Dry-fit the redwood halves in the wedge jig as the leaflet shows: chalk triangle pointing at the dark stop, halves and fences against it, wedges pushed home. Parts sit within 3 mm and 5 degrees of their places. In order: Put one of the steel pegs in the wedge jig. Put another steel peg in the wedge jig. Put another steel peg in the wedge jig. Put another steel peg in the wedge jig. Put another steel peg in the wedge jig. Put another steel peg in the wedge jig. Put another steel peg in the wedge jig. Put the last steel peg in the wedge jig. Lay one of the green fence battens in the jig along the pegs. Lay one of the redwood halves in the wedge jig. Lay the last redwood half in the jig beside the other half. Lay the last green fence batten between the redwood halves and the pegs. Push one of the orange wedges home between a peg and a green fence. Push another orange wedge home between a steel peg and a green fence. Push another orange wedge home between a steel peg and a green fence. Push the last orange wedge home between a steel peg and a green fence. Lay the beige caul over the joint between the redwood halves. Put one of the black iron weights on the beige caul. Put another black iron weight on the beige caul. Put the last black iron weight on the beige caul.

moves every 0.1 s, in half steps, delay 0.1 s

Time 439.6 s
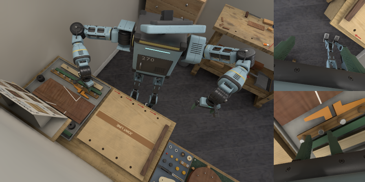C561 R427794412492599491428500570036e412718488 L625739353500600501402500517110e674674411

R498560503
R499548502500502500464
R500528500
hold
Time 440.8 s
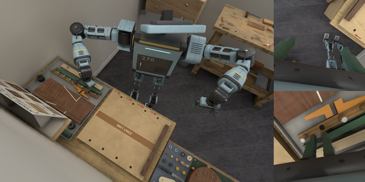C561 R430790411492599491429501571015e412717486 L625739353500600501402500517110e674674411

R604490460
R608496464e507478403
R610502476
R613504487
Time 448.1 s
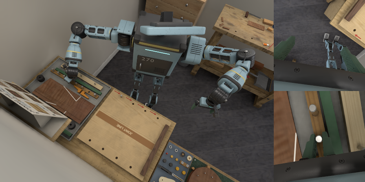C561 R384806437463591521550500587015e413720494 L625739353500600501402500517110e675675411

R500472500
R504442498
R516424489
R536424478
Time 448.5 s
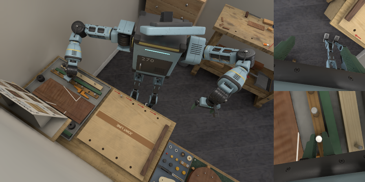C561 R385798437464591521550500587015e413720498 L625739353500600501402500517110e675675411

R566450456500500500500
R591480435
R604494426e490484415
R606498427e495482404
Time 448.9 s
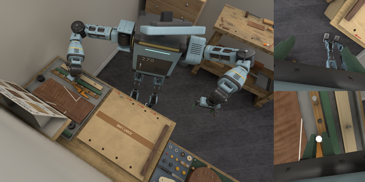C561 R401789426463591520550501587015e412718486 L625740353500600501402500517110e674675411

R605498429e502480397
R606504435
R607496433
R611498438
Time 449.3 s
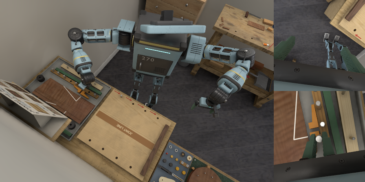C561 R424788411463591520550501587015e413715463 L625739353500600501402500517110e674674411

R614500444
R613502449
R616502455e548498398
R620502460e557498399
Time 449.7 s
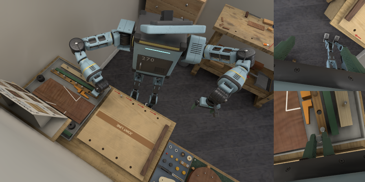C561 R449788399463591521550501587015e422715440 L625739353500600501402500517110e674674411

R621504466e565504406
R624504472e572510413
R624504480e577512421
R624508484e582514424
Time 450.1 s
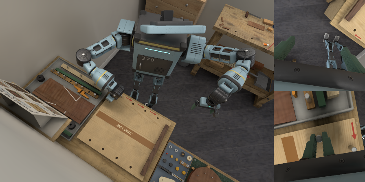C561 R476789392463591520550501587015e438716420 L625739353500600501402500517110e674674411

R625508487e587516430
R625508490e595518437
R625504490e599516445
R618508490e600518455
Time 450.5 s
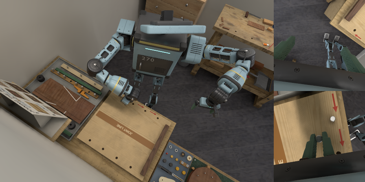C561 R504791389463591521550501587015e459720406 L625739353500600501402500517110e674674411

R593520493e581522469
R559526493
R528522497
hold
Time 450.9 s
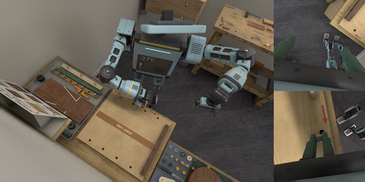C561 R522795388464591521550500587015e472724401 L625740353500600501402500517110e674674411

hold
hold
R484512511
R471524519
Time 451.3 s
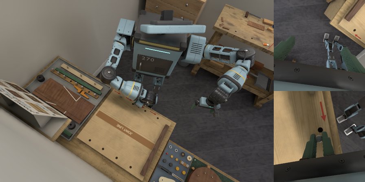C561 R522796388464591520550501587015e471725402 L625739353500600501402500517110e674674411

R476528515
R490526505
R498530499502500501500
R500534500
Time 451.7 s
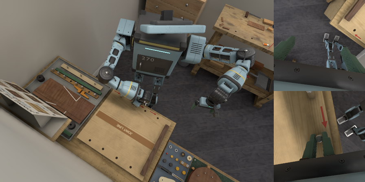C561 R518802390464591520550500587015e469728403 L625739353500600501402500517110e674674411

R500522500
hold
hold
hold
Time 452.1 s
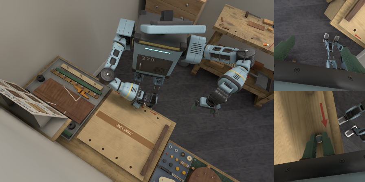C561 R518806390464591521550500587015e469730403 L625739353500600501402500517110e674674411

R500500500500500500521
hold
hold
hold
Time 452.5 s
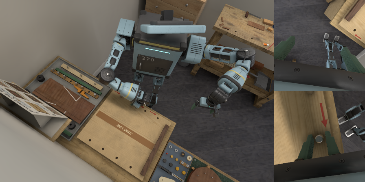C561 R518806390464591521550500587036e469730403 L625739353500600501402500517110e674674411

R500496500
R497468501
R487440501
R447446502500496500500e451458514
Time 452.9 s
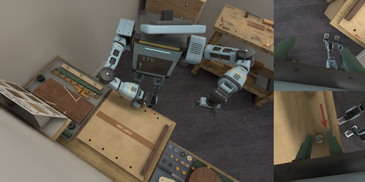C561 R517799390464591521550500587036e467726403 L625739353500600501402500517110e674674411

R404472505501490503500e422464529
R381488507501488503500e409474542
R376496509501486503500e410480552
R374496508501486503500e413480558
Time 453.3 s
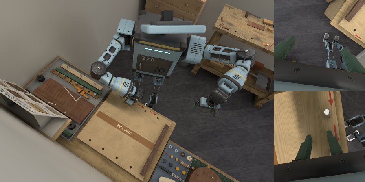C561 R496795391461590518544501590036e448720412 L625740353500600501402500517110e674674411

R377496507501488503500e419480564
R377498507502488504500
R377496507500486504500
R378498510500486504500
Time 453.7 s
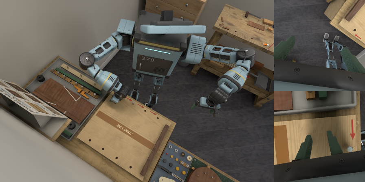C561 R469794393458589514534501594036e431716427 L625739353500600501402500517110e674674411

R378498512501486503500
R376496516501488503500e449486584
R378498520500488504500
R380498525500486504500
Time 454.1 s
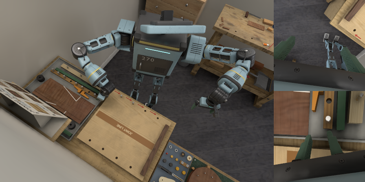C561 R442794396455589510525502597036e419714446 L625739353500600501402500517110e674674411

R381500534501484503500
R384498537500484504500
R385500543500486504500
R388500549501486503500
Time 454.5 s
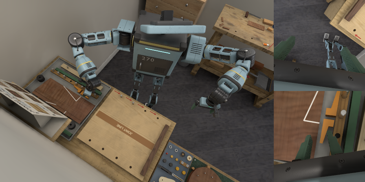C561 R416793403451587505513502599036e412716469 L625739353500600501402500517110e674674411

R392502554501486503500
R395502561501484506500
R398502568501484506500
R402502572500486504500
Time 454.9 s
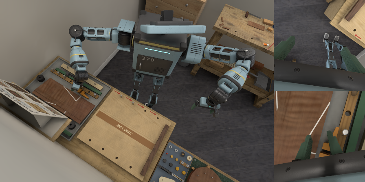C561 R392794416449586500502502600036e412719490 L625739353500600501402500517110e674674411

R406502577500486504500
R409502580500484504500
R410502582501484503500e524512577
R413504584501486503500e525512568
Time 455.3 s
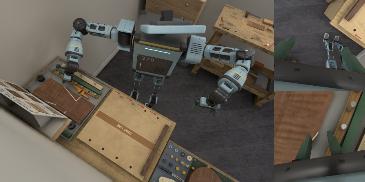C561 R371794433447585494490502600036e417721509 L625739353500600501402500517110e674674411

R414506583500486504500e525506558
R414504583500484504500e520502543
R417504582501486503500e518500535
R430502569501488503500e510500521
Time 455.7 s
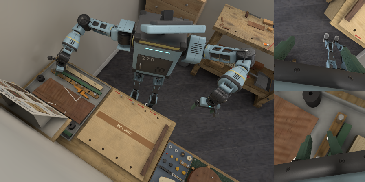C561 R351796452446584488479501598036e421722519 L625740353500600501402500517110e674675411

R447500549501490503500e505500510
R471500527
hold
hold
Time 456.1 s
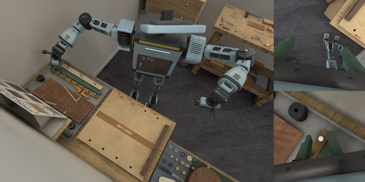C561 R342796461446583485474501597036e422722521 L625739353500600501402500517110e674674411

hold
hold
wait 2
R503502499
hold
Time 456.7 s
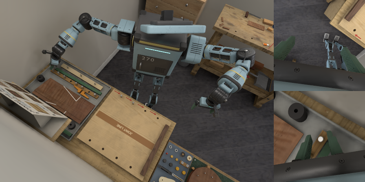C561 R342796461446583485474501597036e422722521 L625739353500600501402500517110e674674411

hold
hold
R498520499
R498542499
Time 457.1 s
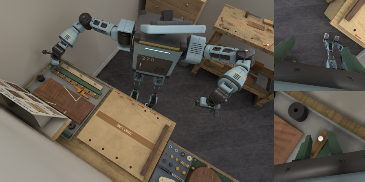C561 R342799461446583485474500597036e421722520 L625739353500600501402500517110e674674411

R498546499
R500538500500500500464
R500522500
hold
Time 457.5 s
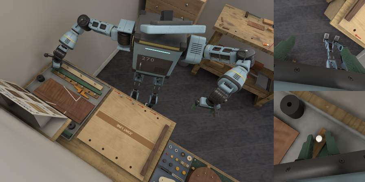C561 R342806460446583485474500597016e420722516 L625739353500600501402500517110e674674411

hold
R500496500
R500474500
R501446498e511500524
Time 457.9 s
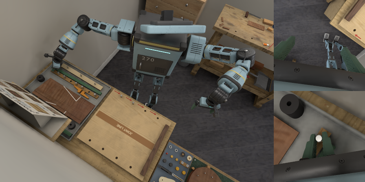C561 R342802460446583485474500597015e420722517 L625739353500600501402500517110e674674411

R510426488500498500500e515498529
R524424470500494500500e510494521
R545450441500490500500e501494503
R561478411500486500500e491498485
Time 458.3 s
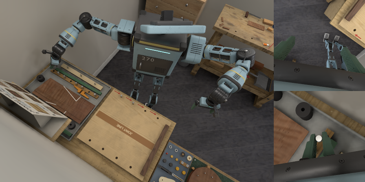C561 R348789453447583483470501595015e422721521 L625739353500600501402500517110e674674411

R570494398500484500500e485498471
R573498397500484500500e481498462
R573500400500484500500e480498454
R573496400500484500500e478496448
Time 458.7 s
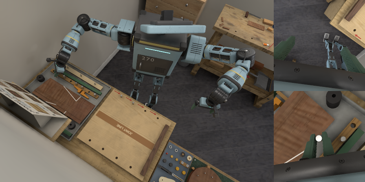C561 R363788431449583477459500591015e418720513 L625739353500600501402500517110e674674411

R573498400500484500500e478494441
R574498398498484499500e478494434
R573502400500484500500
R573498397500482500500
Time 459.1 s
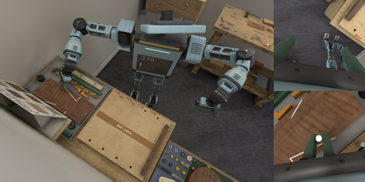C561 R380788409452583470448501585015e413719499 L625739353500600501402500517110e674674411

R573502400500482500500
R573500400500484500500
R572500401500484500500
R572502401500484500500
